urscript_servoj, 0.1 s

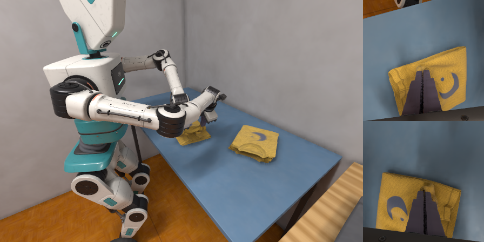R joints 78 17 -86 71 -81 64 34, 537 44 71, -1 50 -87, 25 -84 -49, 2. L joints 99 -16 -117 73 -75 96 -83, 393 0 70, -1 50 -86, -25 84 49, 2. Torso joints 329. Base. Camera 336 -742 555, 9 86 -50, 99 -12 -4
servoj([1.3664, 0.3037, -1.4957, 1.2443, -1.4161, 1.1138, 0.5965]) # right
rq_move(251) # right
servoj([1.7318, -0.2746, -2.0362, 1.2710, -1.3023, 1.6694, -1.4410]) # left
rq_move(251) # left
set_torso([0.329])
set_base([0.000, 0.000, 0.0000])

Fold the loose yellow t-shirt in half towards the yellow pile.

servoj([1.3471, 0.3081, -1.4942, 1.2310, -1.4135, 1.1016, 0.5712]) # right
rq_move(255) # right
servoj([1.7119, -0.2930, -2.0498, 1.2465, -1.3125, 1.6651, -1.4422]) # left
rq_move(253) # left
set_base([0.000, 0.000, -0.0005])
